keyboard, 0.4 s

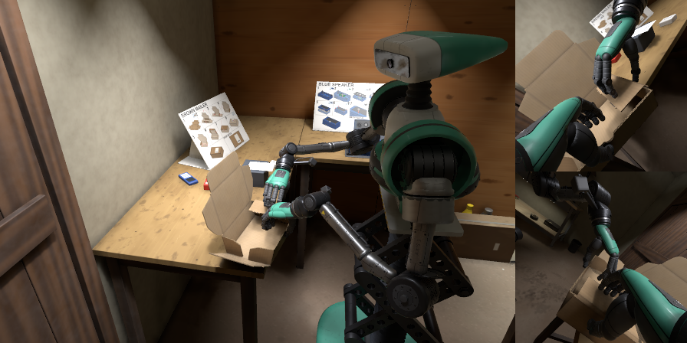R 68 697 1050, -12 94 -33, -30 -35 -89, 56, tips 15 11 124, 21 83 125, 4 81 125, -12 84 122, -27 85 109. L 61 707 937, -15 98 12, 77 19 -62, 46, tips 15 -16 124, 21 -76 126, 4 -77 125, -13 -77 122, -28 -80 110. Base. Camera 1572, -1 46 89, 100 1 0

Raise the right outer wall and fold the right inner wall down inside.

R> d1 f11 w5 i9 l4 middle 0 1 1 L> x2
